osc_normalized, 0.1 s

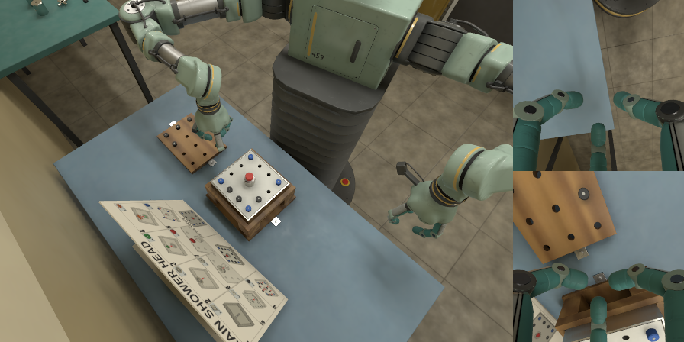R 391 -207 108, 0 0 -100, -37 93 0, 26, tips 0 -21 133, 18 10 132, -18 11 133. L 370 345 169, 0 0 -100, -100 -7 0, 39, tips 0 27 146, 24 -14 147, -24 -14 147. Base. Camera 744 160 818, -40 -26 -88, -52 85 -1

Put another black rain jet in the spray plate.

[-0.054, -0.113, -0.093, -0.001, 0.000, 0.031, 0.63, 0.000, 0.000, 0.000, 0.000, 0.000, 0.000, 0.000, 0.000, 0.000, 0.000, 0.000, 0.000, 0.000, 0.000, 0.000, 0.44, 0.000, 0.000, 0.000, 0.000, 0.000, 0.000, 0.000, 0.000, 0.000, 0.000, 0.000, 0.000]
